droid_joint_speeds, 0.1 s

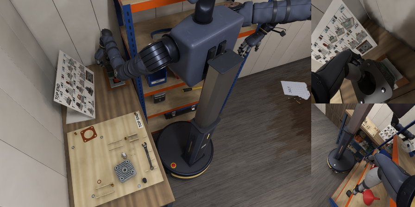R joints 72 143 -118 115 123 -70 -132, 19 -466 242, 0 0 -100, 13 99 0, 96, tips 15 -12 123, 21 106 124, 4 106 125, -13 107 122, -28 104 102. L joints 40 13 -22 66 -2 -100 77, 614 285 156, -15 -17 -97, -34 -92 21, 15, tips 16 -33 124, 22 -63 125, 1 -61 124, -13 -60 121, -28 -61 110. Torso joints 931. Base. Camera -428 561 1135, 46 -30 -83, -59 -81 -4

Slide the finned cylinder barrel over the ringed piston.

[0.00, -0.01, 0.00, 0.00, 0.00, 0.00, 0.00, 0.00, 0.000, 0.000, 0.000, 0.000, 0.000, 0.000, 0.000, 0.000, 0.000, 0.000, 0.000, 0.000, 0.000, 0.000, 0.000, -0.01, -0.01, -0.01, -0.07, -0.01, 0.07, 0.02, 1.00, 0.000, 0.000, 0.000, 0.000, 0.000, 0.000, 0.000, 0.000, 0.000, 0.000, 0.000, 0.000, 0.000, 0.000, 0.000, 0.000, 0.000, 0.000, 0.00]
